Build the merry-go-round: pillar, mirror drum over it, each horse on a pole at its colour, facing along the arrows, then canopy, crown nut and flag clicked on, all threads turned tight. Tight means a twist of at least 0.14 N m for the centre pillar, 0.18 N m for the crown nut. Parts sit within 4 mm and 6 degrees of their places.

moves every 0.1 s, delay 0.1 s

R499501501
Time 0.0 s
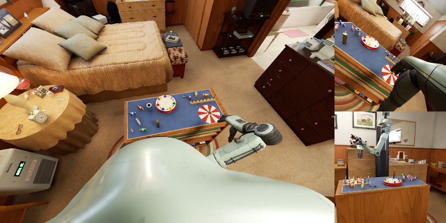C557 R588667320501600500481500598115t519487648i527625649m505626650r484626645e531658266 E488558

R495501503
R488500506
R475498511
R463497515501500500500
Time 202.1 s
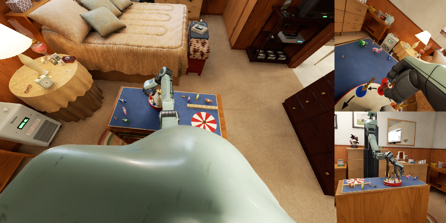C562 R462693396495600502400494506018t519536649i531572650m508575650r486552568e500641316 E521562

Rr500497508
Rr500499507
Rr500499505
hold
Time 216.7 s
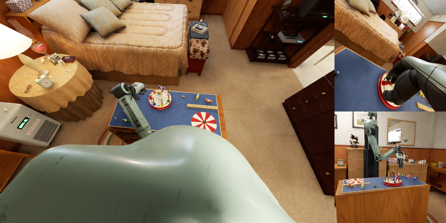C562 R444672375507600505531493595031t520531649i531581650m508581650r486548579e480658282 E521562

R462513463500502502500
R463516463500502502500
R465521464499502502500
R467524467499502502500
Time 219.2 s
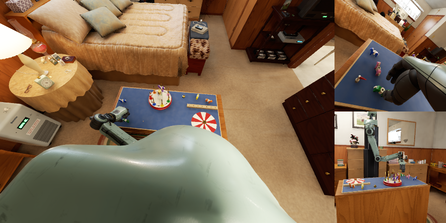C562 R413697343502600505537494593031t520531649i531581650m508581650r486548579e476661267 E521562

R500524501
R500520501
R500514501
R500510501
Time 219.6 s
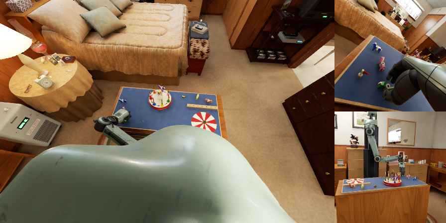C562 R413707343502600505537494593031t520531649i531581650m508581650r486548579e477661266 E521562

hold
hold
Rt500502500m500498500
R501502501t500505500i500496500m500495500
Rt500505500m500495500
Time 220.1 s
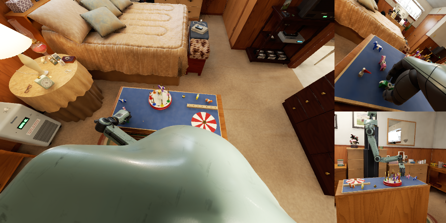C562 R413708343502600505537494593031t520531649i531581650m508581650r486548579e477661266 E521562

Rt500505500m500495500
Rt500504500i500496500m500495500
Rt500504500m500495500
R500501501t500504500i500496500m500495500
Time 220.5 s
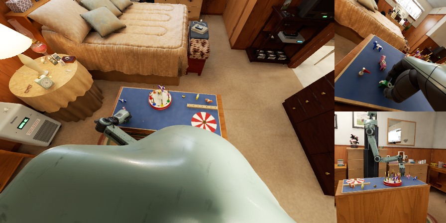C562 R413708343502600505537494593019t520537649i531577650m508574650r486548579e477661266 E521562

Rt500505500i500496500m500495500
Rt499500500m500500499
Rt499502499i500501500m500498499
Rt500506498i500499499m500497498
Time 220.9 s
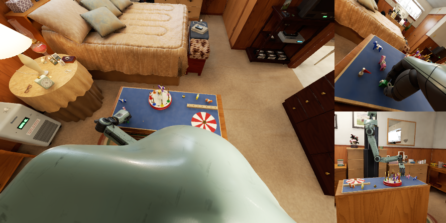C562 R413708343502600505537494593013t520539649i531573650m509571650r486548579e477661266 E521562

Rt501510497i500498499m499494498r500500497
Rt501512497i499495499m499494498r500500496
hold
Rr500500497
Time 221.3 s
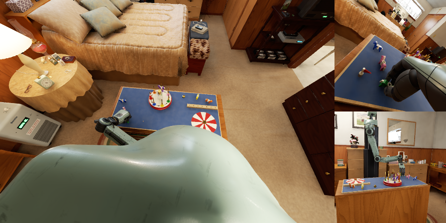C562 R413708343502600505537494593012t520541649i531573650m508570650r486548577e477661266 E521562

Rt501510497r500500497
Rr500500497
R500500501r500501497
R501494502r500501497
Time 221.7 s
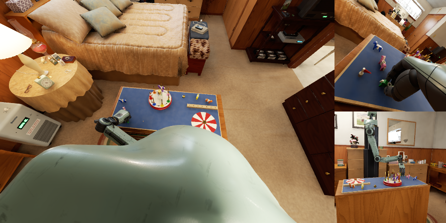C562 R413708343502600505537494593011t520541649i530573650m508570650r486548573e477661266 E521562

R502485502500499500500
R506474504500497500500r500501497
R511466507500494500500
R520464512500489500500
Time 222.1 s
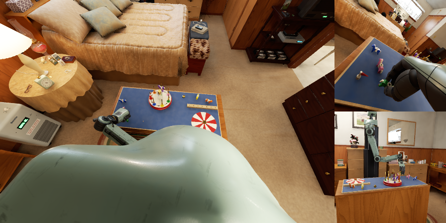C562 R415701344502600506535494594011t520541649i530573650m508570650r486550570e478661266 E521562

R529465515500485500500t500510497r500502499
R535469519500482500500
R538473521500481500500
R539478521500480500500
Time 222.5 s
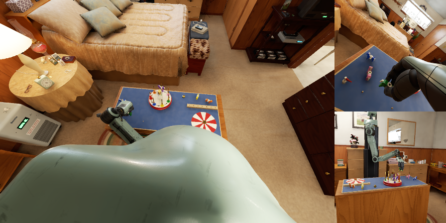C562 R426685350500600506514494599011t520541649i530573650m508570650r486552568e485663265 E521562

R539483521501479500500
R538486522501480500500
R538489521500481499500
R537490521500481499500
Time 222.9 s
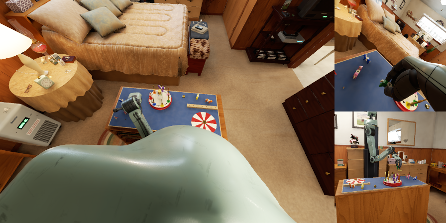C562 R443676359498600506483494598011t520541649i530573650m508570650r486552568e493664265 E521562

R537492521501481500500
R538493521501480500500
R540494521500479499500
R541495522500479499500
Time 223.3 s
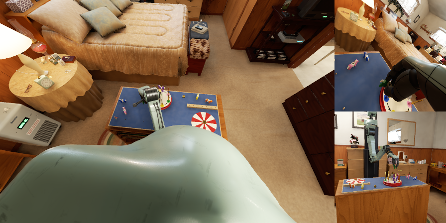C562 R460671367496600506455493589011t520541649i530573650m508570650r486552568e497663271 E521562

R543497524500478500500
R545498526500477500500
R546499526500476500500
R546501525500476500500
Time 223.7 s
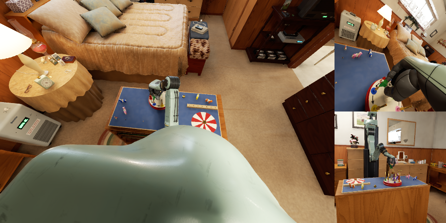C562 R478669377495600505427493568011t520541649i530573650m508570650r486552568e504659286 E521562

R543504524500478499500
R537506521500481499500
R526508515500486499500
R516509510500492500500
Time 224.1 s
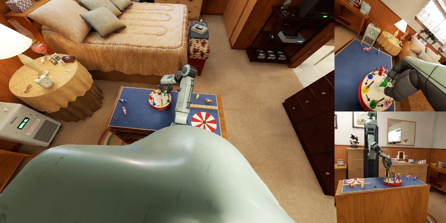C562 R497670386493600503409493540011t520541649i530573650m508570650r486552568e514650303 E521562

R507507506
R502503503500499499500
hold
hold
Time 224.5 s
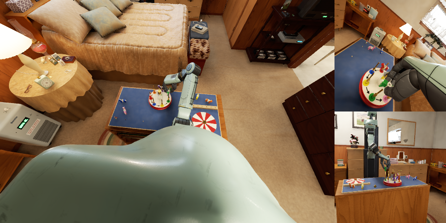C562 R501672388493600502406493533011t520541649i530573650m508570650r486552568e517647307 E521562

hold
Ri499494498
hold
hold
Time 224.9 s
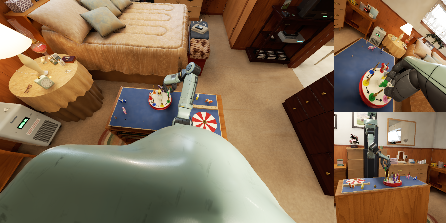C562 R501672388494600502406493533011t520541649i530573650m508570650r486552568e517647307 E521562

hold
R501502502
R501503503
hold
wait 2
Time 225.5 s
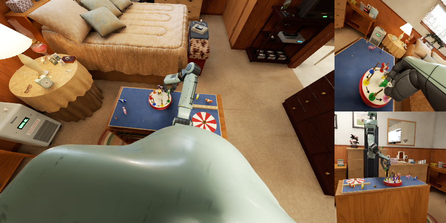C562 R501672389494600502406493533011t520541649i530573650m508570650r486552568e517647307 E521562

R500507502499498501500
R500512501499496501500
R501515502499496500500
R501515502
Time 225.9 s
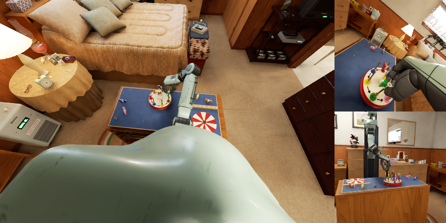C562 R501675389493600501405493529011t520541649i530573650m508570650r486552568e517646307 E521562

R500512502
R500509501
R501507502
R501507502
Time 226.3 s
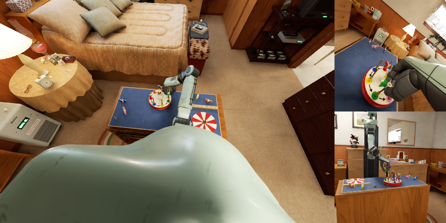C562 R501679389493600501404493528011t520541649i530573650m508570650r486552568e517647307 E521562

hold
hold
hold
R500511502
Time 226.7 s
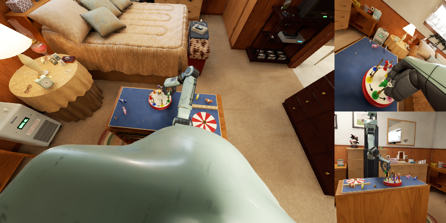C562 R501680389493600501404493528011t520541649i530573650m508570650r486552568e517647307 E521562

R500520502
R501527502
R501528502
R500522502
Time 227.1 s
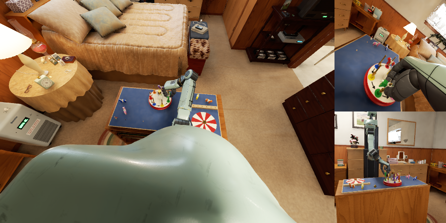C562 R501688389493600500404493528011t520541649i530573650m508570650r486552568e516648306 E521562

R500514502t500507498i500496499m500497499
R501507502t500502500i500499500m500499500
Rt500499500i500501500m500501500
hold
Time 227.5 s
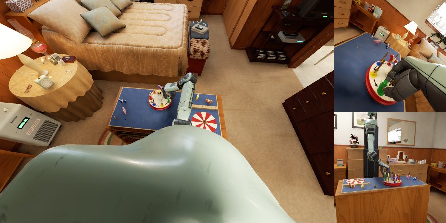C562 R501693389493600501404493528013t520539649i530573650m508571650r486552568e516648305 E521562

Ri500501500
Rt500499500i500501500m500501500
Rt500497500i500503500m500503500
Rt500494500i500506500m500508500r500498503
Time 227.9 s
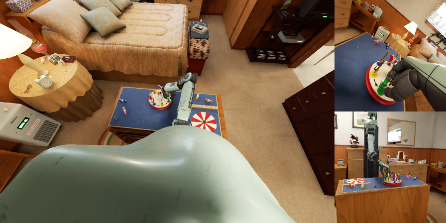C562 R501693389493600501404493528015t519538649i530575650m508572650r486552568e516648305 E521562

Rt500495500r500497507
Ri500502500r500497508
R500503502r500499507
Rr500500505
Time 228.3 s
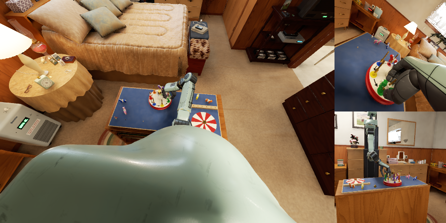C562 R501693389493600501404493528027t519533649i530580650m508579650r486549575e516648305 E521562

hold
Rr500500502
hold
hold
R500494502
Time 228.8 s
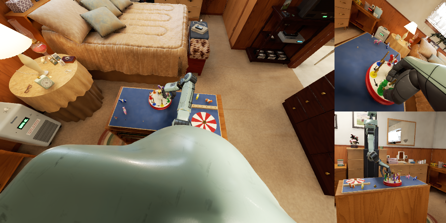C562 R501693389493600501404493528027t519533649i530579650m508579650r486549579e516648305 E521562

R500485502t500499500i500501500m500501500
R499473503500501500500t500497500i500503500m500503500
R496465503500504500500
R486460505500511500500
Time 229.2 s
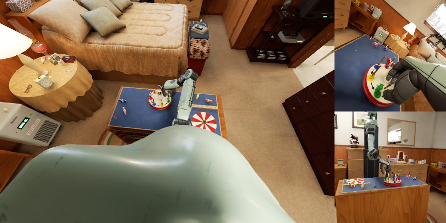C562 R500683389493600501405493530031t519531649i530581650m508581650r486549580e516648305 E521562

R476461507499519500500
R468467508499524501500
R462474507500526501500
R459481506500526500500
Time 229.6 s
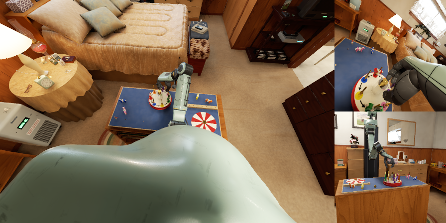C562 R489667391494600503418493557033t519530649i530582650m508582650r486549580e512650304 E521562

R457485504500526500500
R456489502500526500500
R456493500500526500500
R457497498500526500500
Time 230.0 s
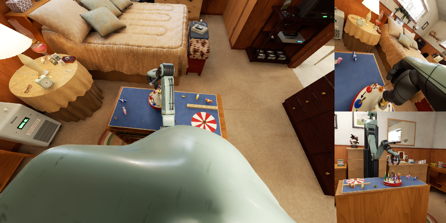C562 R470660392496600504447494584033t519530649i530582650m508582650r486549580e500653299 E521562

R458499495500527500500
R459500494501526500500
R459502492501526500500
R459505490500526500500
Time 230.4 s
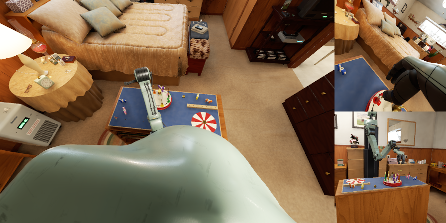C562 R451659390498600506484493599033t519530649i530582650m508582650r486549580e488654294 E521562

R458507488500526499500
R457509485500526499500
R456513482499526500500
R458517480499526500500
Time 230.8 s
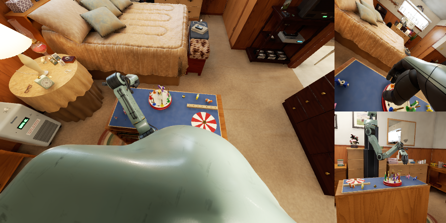C562 R433662383501600506524494597033t519530649i530582650m508582650r486549580e475652292 E521562

R461520479500527500500
R465524480500526500500
R470528481499526500500
R476531483499525500500
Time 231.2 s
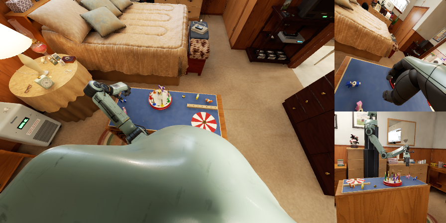C562 R416671374503600505561494579033t519530649i530582650m508582650r486549580e460647291 E521562

R481534486500523500500
R486537489500520500500
R490539492499516501500
R494533496499509501500
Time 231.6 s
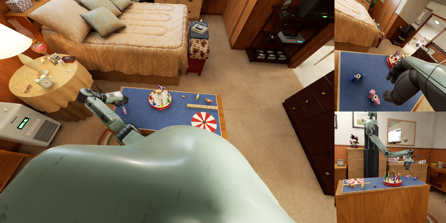C562 R409686367506600504584493555033t519530649i530582650m508582650r486549580e450640293 E521562

R498523500
R500513501500501501500
hold
hold
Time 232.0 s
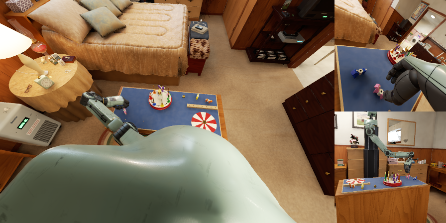C562 R407694366505600503587494549033t519530649i530582650m508582650r486549580e448638294 E521562

hold
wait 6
R499501500
hold
R500502501
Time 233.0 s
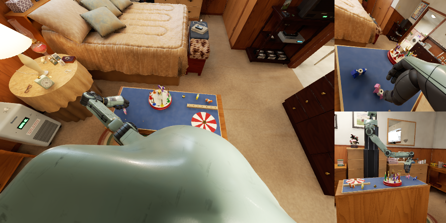C562 R407694366505600503587494550033t519530649i530582650m508582650r486549580e448638294 E521562

hold
hold
R500506501
R500512501
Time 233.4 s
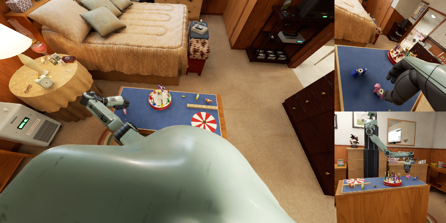C562 R407694366505600503587494550033t519530649i530582650m508582650r486549580e448638294 E521562

R499519501499501499500
R499524501
R499524501500501500500
R499521501
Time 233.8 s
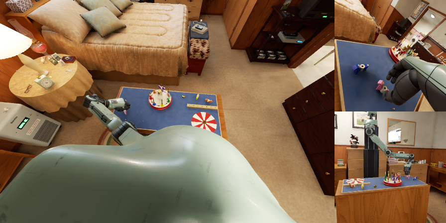C562 R407702366506600502587494549033t519530649i530582650m508582650r486549580e447636295 E521562

R500516502
R500511502
R500506501
R499503501
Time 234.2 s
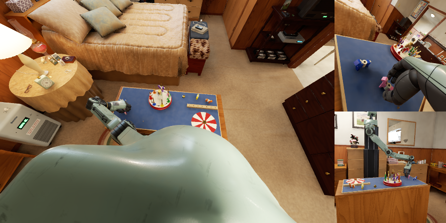C562 R407708366506600503587494548033t519530649i530582650m508582650r486549580e446635296 E521562

hold
Rt500503500i500499500m500498500
R500502502t500506500i500496500m500494500
Rt500506500i500496500
Rt500505500i500495500m500494500
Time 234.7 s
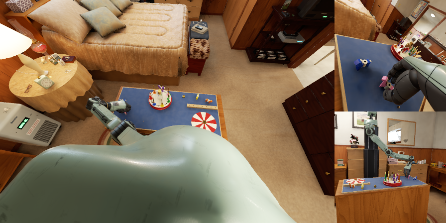C562 R407708366505600503587494548028t519533649i530581650m508580650r486549580e446635296 E521562

Rt500505500i500495500m500494500
Rt500505500i500495500m500494500
Rt500505500i500495500m500494499
Rt500505500i500495500m500494499
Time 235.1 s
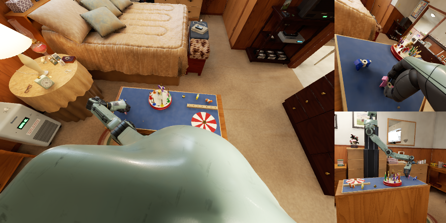C562 R407708366505600503587494548015t519539649i530574650m508572650r486549580e446635296 E521562

Rt500502499i500499499m500498499
Rt501507498i500498499m500498499r500500499
Rt501511497i499497499m500497498r500500496
Rt501512497i499496499m500495498
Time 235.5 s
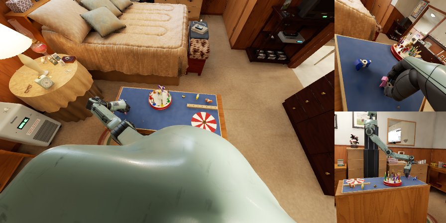C562 R407708366505600503587494548012t519540649i531573650m508570650r486549579e446635296 E521562

Ri499494499m499494498r500500496
Ri499494498r500500497
Rr500500497
Rr500501497
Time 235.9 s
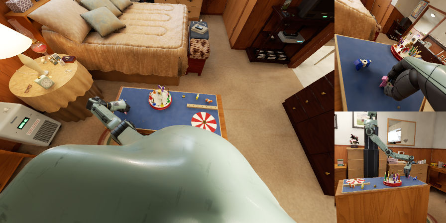C562 R407708366505600503587494548011t520541649i530573650m508570650r486549574e446635296 E521562

hold
Rr500501497
R499495502
R500487502r500501497
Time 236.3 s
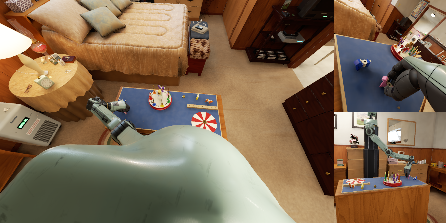C562 R407708366505600503587494548011t519541649i530573650m508569650r486550571e446635296 E521562

R502476505
R505467509
R510461516
R515460522500499500500
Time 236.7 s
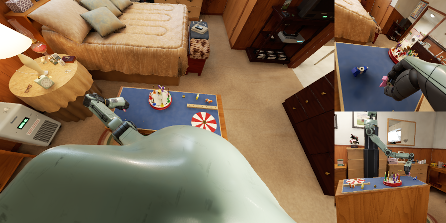C562 R408697368505600503587494548011t519541649i530573650m508569650r486551568e447637295 E521562

R521463528
R526468531499499499500
R530473533499498499500
R533477533
